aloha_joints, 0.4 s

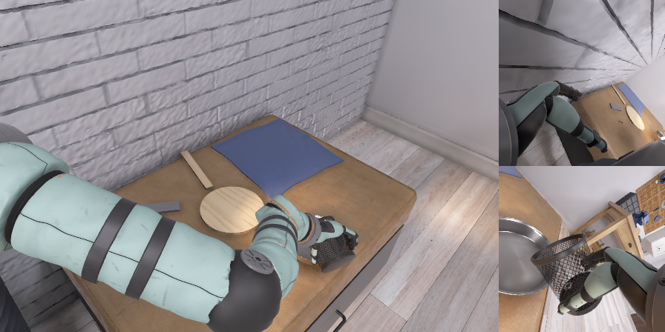R joints -8 65 11 87 25 -64 108, 377 -725 98, -2 -30 -95, 37 -89 27, 75, tips 13 -6 104, 17 82 106, 3 81 106. L joints -23 24 -25 141 34 -23 71, 313 72 181, 21 -95 -25, -90 -29 33, 81, tips 13 10 103, 18 -89 104, 3 -89 105. Torso joints 18. Camera -125 -513 731, 78 -3 -62, 0 -100 5
[-0.393, 0.428, -0.432, 2.458, 0.596, -0.403, 1.231, 1.00, 0.013, 0.010, 0.103, 0.018, -0.089, 0.104, 0.003, -0.089, 0.105, -0.138, 1.138, 0.196, 1.525, 0.439, -1.116, 1.888, 0.93, 0.013, -0.006, 0.104, 0.017, 0.082, 0.106, 0.003, 0.081, 0.106, 0.018]

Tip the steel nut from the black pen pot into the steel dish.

[-0.392, 0.430, -0.433, 2.453, 0.597, -0.398, 1.230, 1.00, 0.013, 0.010, 0.103, 0.018, -0.089, 0.104, 0.003, -0.089, 0.105, -0.042, 1.117, 0.138, 1.379, 0.358, -1.127, 1.903, 0.74, 0.012, 0.015, 0.107, 0.017, 0.071, 0.108, 0.004, 0.066, 0.104, 0.018]
